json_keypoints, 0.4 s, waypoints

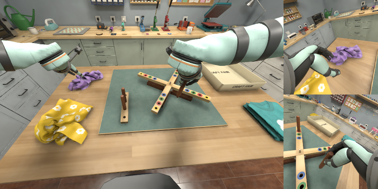R 476 -221 191, 35 5 -94, 13 -99 0, 13, tips 12 26 105, 20 51 106, 6 53 106. L 610 289 164, 39 -22 -90, -50 -86 0, 43, tips 12 -12 105, 20 -67 106, 5 -67 105. Base. Head -5 37. Camera 175 -7 457, 68 -6 -73, -8 -100 1
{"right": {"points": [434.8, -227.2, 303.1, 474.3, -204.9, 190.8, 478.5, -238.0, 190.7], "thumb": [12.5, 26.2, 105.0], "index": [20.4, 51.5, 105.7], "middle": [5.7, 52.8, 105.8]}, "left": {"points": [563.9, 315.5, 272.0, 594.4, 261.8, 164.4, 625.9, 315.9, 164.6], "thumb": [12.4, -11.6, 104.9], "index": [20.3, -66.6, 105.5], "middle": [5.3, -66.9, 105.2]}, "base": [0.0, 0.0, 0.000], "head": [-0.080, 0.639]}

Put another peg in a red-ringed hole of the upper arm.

{"right": {"points": [456.8, -331.2, 303.7, 498.8, -318.6, 191.5, 500.2, -338.6, 191.6], "thumb": [12.9, 29.4, 105.0], "index": [20.4, 49.3, 105.5], "middle": [5.7, 52.1, 105.5]}, "left": {"points": [563.9, 315.2, 272.0, 594.4, 261.4, 164.5, 626.0, 315.6, 164.6], "index": [20.2, -67.5, 105.5], "middle": [5.2, -67.7, 105.2]}, "base": [0.1, -0.1, 0.000], "head": [-0.079, 0.637]}
